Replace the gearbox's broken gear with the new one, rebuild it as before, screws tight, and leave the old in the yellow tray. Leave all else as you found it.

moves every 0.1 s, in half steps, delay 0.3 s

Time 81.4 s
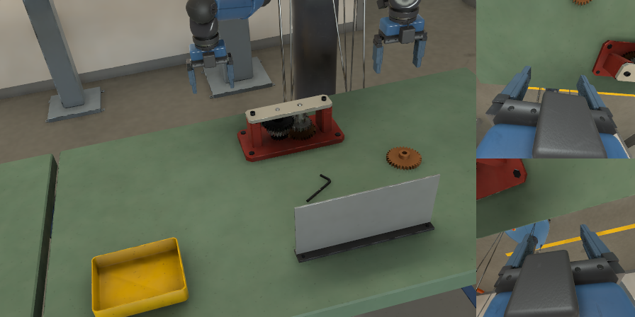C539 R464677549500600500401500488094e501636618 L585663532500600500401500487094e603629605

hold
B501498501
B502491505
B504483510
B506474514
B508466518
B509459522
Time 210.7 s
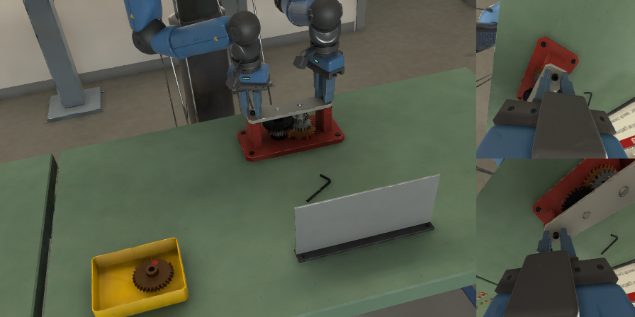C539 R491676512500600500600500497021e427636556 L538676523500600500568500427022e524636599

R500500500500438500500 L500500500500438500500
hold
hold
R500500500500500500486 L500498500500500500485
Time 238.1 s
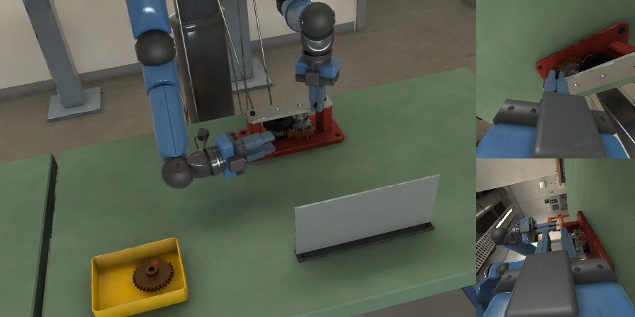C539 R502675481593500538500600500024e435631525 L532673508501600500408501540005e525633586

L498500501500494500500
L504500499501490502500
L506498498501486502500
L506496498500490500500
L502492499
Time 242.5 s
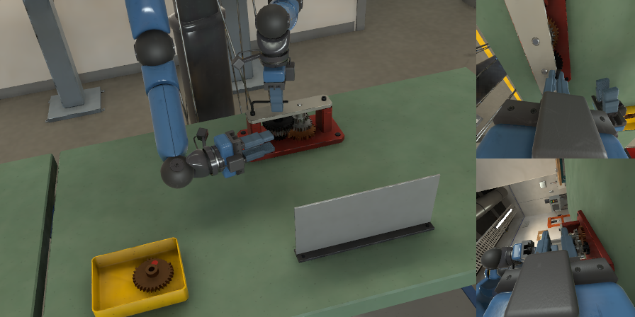C539 R502675481593500538500600500024e435631525 L507673510500600500487500401005e519634587

hold
hold
L501500494500510500500
L498500488500520500500
L496500483500532500500
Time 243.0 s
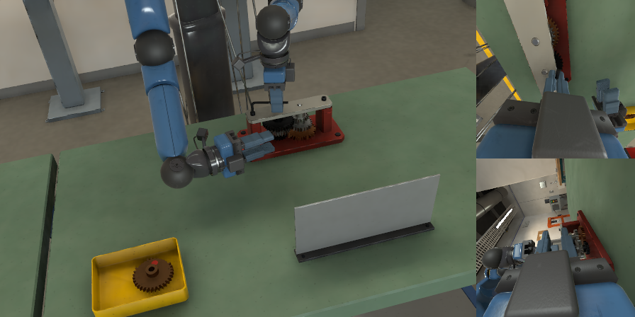C539 R502675481593500538500600500024e435631525 L507673510500600500487500401005e519634587

L494500477500542500500
L488500473500550500500
L484500471499554498500
L482500471498556501500
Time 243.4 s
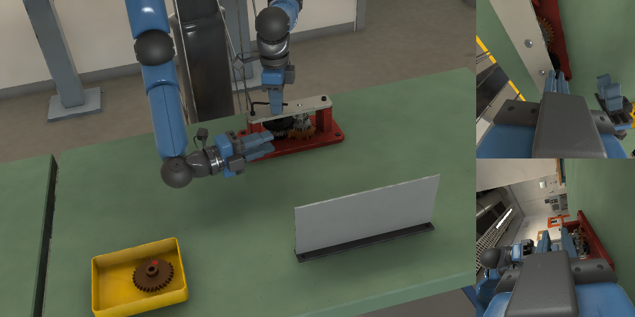C539 R502675481593500538500600500024e435631525 L506673507500600500469500405005e519633583

L477500472498558501500
L474500475498558501500
L471500477498558501500
L468500480498556501500
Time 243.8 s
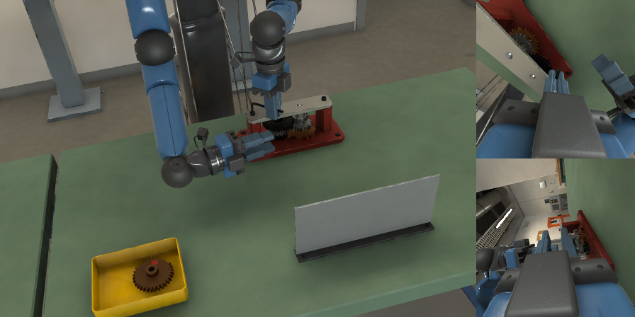C539 R502675481593500538500600500024e435631525 L503673502500600501434501425005e517631578

L466500484498554501500
L467500488498550501500
L468500490498546501500
L469500494500542503500
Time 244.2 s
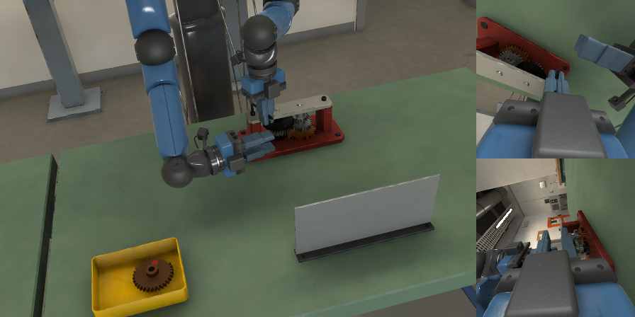C539 R502675481593500538500600500024e435631525 L498673498501600500410501457005e515629574

L471500496500536503500
L475500497498530501500
L476500499498526501500
hold
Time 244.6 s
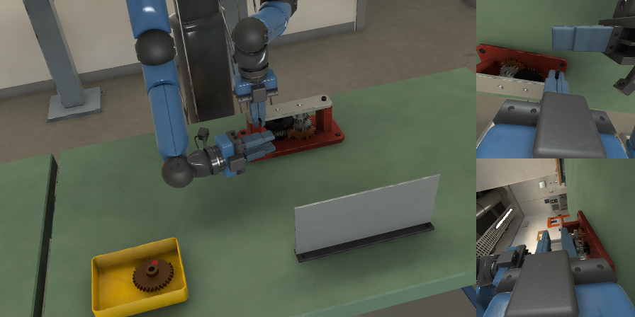C539 R502675481593500538500600500024e435631525 L494673496501600500401501485005e513628572

L484500500501510502500
hold
L487500500
L487500500498504501500
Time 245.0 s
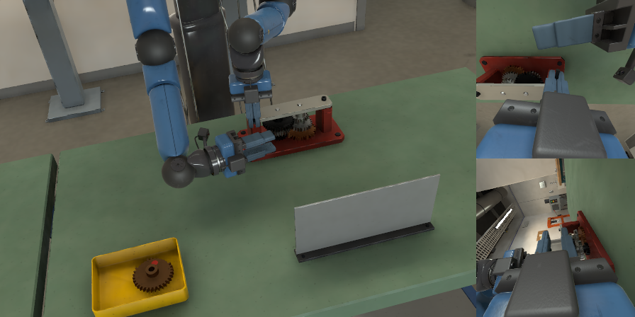C539 R502675481593500538500600500024e435631525 L492673496501600500400501496005e512628572

L493500501498500501500
L498500501501494502500
L503500500501488502500
L506500501500488500500
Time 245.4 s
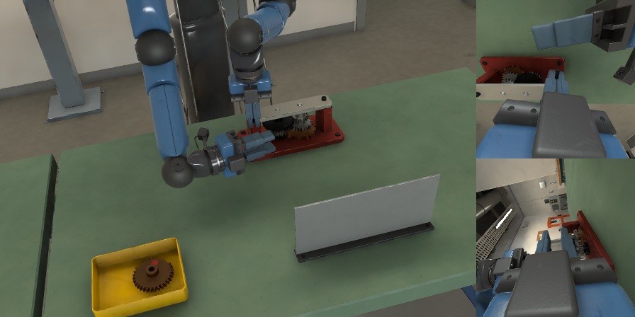C539 R502675481593500538500600500024e435631525 L492673496501600500400501496005e512628572

L506496501498490501500
L503492500
L500490500500498500500
L502492499
